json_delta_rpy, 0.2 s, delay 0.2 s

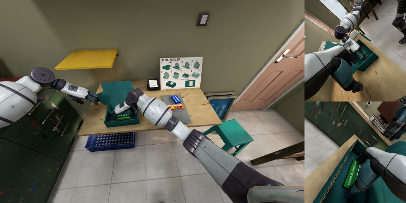R 647 185 822, 14 3 -99, -6 100 2, 117, tips 21 -9 153, 30 128 154, 6 128 154. L 664 387 985, 25 0 -97, 3 100 1, 80, tips 21 -8 153, 30 -108 155, 6 -108 155. Base. Head -4 47. Camera 168 -6 1489, 68 -5 -73, -7 -100 0

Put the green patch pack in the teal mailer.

{"right": {"position": {"x": -0.4, "y": 0.0, "z": 0.3}, "grip": 1.00, "thumb": {"thumb_x": 0.4, "thumb_y": -1.2, "thumb_z": -0.6}, "index": {"index_x": 0.1, "index_y": 1.0, "index_z": -0.4}, "middle": {"middle_x": 0.0, "middle_y": 1.6, "middle_z": -0.1}}}
